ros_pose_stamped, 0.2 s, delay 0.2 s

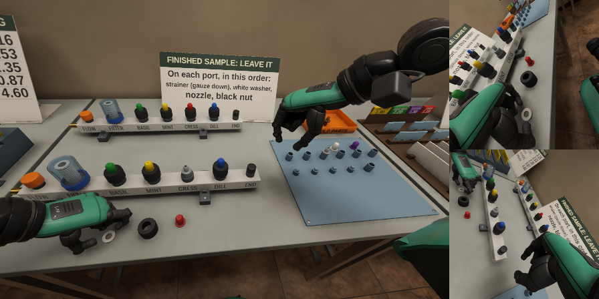R 368 -259 172, 0 0 -100, 82 57 0, 13, tips 15 27 124, 15 66 126, 7 43 74, -10 40 66, -22 39 59. L 359 146 0, -1 -1 -100, -38 92 -1, 21, tips 16 -22 106, 17 -72 107, 6 -43 74, -10 -40 66, -21 -39 59. Base. Head -19 36. Camera 149 -28 409, 67 -26 -69, -32 -95 5
right_pose: {position: {x: 0.3680, y: -0.2592, z: 0.1715}, orientation: {x: -0.463, y: -0.887, z: 0.000, w: 0.002}}
right_gripper: {position: 0.0128}
right_thumb: {thumb_x: 0.0152, thumb_y: 0.0270, thumb_z: 0.1243}
right_index: {index_x: 0.0149, index_y: 0.0662, index_z: 0.1257}
right_middle: {middle_x: 0.0067, middle_y: 0.0434, middle_z: 0.0737}
right_ring: {ring_x: -0.0101, ring_y: 0.0401, ring_z: 0.0658}
right_little: {little_x: -0.0218, little_y: 0.0393, little_z: 0.0594}
left_pose: {position: {x: 0.3595, y: 0.1464, z: 0.0002}, orientation: {x: 0.194, y: -0.981, z: 0.006, w: 0.004}}
left_gripper: {position: 0.0208}
left_thumb: {thumb_x: 0.0164, thumb_y: -0.0219, thumb_z: 0.1062}
left_index: {index_x: 0.0168, index_y: -0.0720, index_z: 0.1073}
left_middle: {middle_x: 0.0060, middle_y: -0.0435, middle_z: 0.0739}
left_ring: {ring_x: -0.0101, ring_y: -0.0404, ring_z: 0.0657}
left_little: {little_x: -0.0215, little_y: -0.0395, little_z: 0.0593}
base: {forward: 0.0000, left: 0.0000, turn_left: 0.000}
head: {pan: -0.330, tilt: 0.620}

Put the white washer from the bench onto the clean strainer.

right_pose: {position: {x: 0.3680, y: -0.2593, z: 0.1715}, orientation: {x: -0.463, y: -0.887, z: 0.000, w: 0.002}}
right_gripper: {position: 0.0133}
right_thumb: {thumb_x: 0.0151, thumb_y: 0.0270, thumb_z: 0.1243}
right_index: {index_x: 0.0149, index_y: 0.0657, index_z: 0.1257}
right_middle: {middle_x: 0.0066, middle_y: 0.0435, middle_z: 0.0739}
right_ring: {ring_x: -0.0102, ring_y: 0.0404, ring_z: 0.0658}
right_little: {little_x: -0.0216, little_y: 0.0395, little_z: 0.0592}
left_pose: {position: {x: 0.3590, y: 0.1462, z: -0.0099}, orientation: {x: 0.194, y: -0.981, z: 0.006, w: 0.004}}
left_gripper: {position: 0.0205}
left_thumb: {thumb_x: 0.0165, thumb_y: -0.0217, thumb_z: 0.1062}
left_middle: {middle_x: 0.0060, middle_y: -0.0435, middle_z: 0.0740}
left_ring: {ring_x: -0.0105, ring_y: -0.0404, ring_z: 0.0658}
left_little: {little_x: -0.0210, little_y: -0.0397, little_z: 0.0594}
